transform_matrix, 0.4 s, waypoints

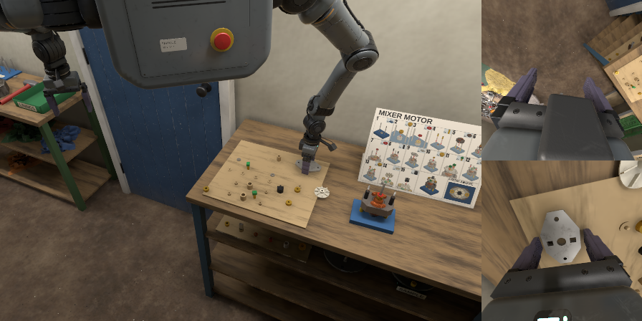R 242 -449 30, 0 0 -100, -80 60 0, 81. L 318 388 385, 0 0 -100, 0 -100 0, 94. Base. Camera -754 51 995, 74 -16 -66, -22 -98 -1
right matrix: -0.597 -0.802 -0.002 0.242 -0.802 0.597 -0.004 -0.449 0.005 -0.001 -1.000 0.030; gripper: 0.081
left matrix: 1.000 -0.001 0.000 0.318 -0.001 -1.000 0.000 0.388 0.000 0.000 -1.000 0.385; gripper: 0.094
base: 0.000 0.000 0.000

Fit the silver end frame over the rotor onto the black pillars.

right matrix: -0.591 -0.806 0.001 0.242 -0.806 0.591 0.001 -0.450 -0.001 0.000 -1.000 0.029; gripper: 0.061
